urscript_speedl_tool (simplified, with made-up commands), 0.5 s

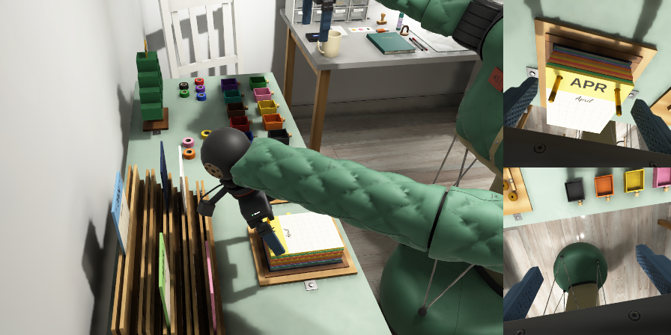R 159 371 1025, 0 100 0, -24 0 97, 110. L 45 609 578, 40 91 7, -17 0 99, 110. Camera 684, 1 62 78, 100 -1 0

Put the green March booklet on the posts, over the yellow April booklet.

right: speedl(in_tool([-0.001, 0.000, -0.001, 0.00, 0.00, 0.00]), a=5)
right: rq_move(0)
left: speedl(in_tool([-0.001, -0.036, -0.112, -0.01, 0.67, 0.00]), a=5)
left: rq_move(0)
